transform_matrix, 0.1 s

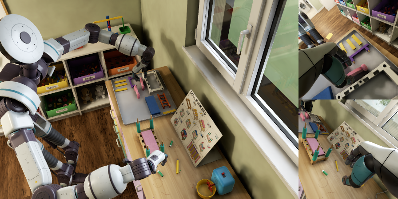R 777 -334 275, 8 13 -99, 56 81 15, 40, tips 22 28 153, 33 88 154, 9 88 154. L 604 580 99, 20 5 -98, 95 23 21, 34, tips 21 -31 153, 33 -85 154, 9 -85 155. Base. Camera 843 -1106 1564, -8 70 -71, 100 6 -5
right matrix: -0.821 0.565 0.084 0.777 0.571 0.811 0.129 -0.334 0.005 0.154 -0.988 0.275; gripper: 0.040; thumb: 0.022 0.028 0.153; index: 0.033 0.088 0.154; middle: 0.009 0.088 0.154
left matrix: -0.240 0.949 0.203 0.604 0.971 0.234 0.053 0.580 0.003 0.210 -0.978 0.099; gripper: 0.034; thumb: 0.021 -0.031 0.153; index: 0.033 -0.085 0.154; middle: 0.009 -0.085 0.155
base: 0.000 0.000 0.000

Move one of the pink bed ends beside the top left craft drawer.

right thumb: 0.021 0.028 0.153
left matrix: -0.248 0.947 0.202 0.602 0.969 0.242 0.054 0.581 0.003 0.209 -0.978 0.078; index: 0.034 -0.086 0.154
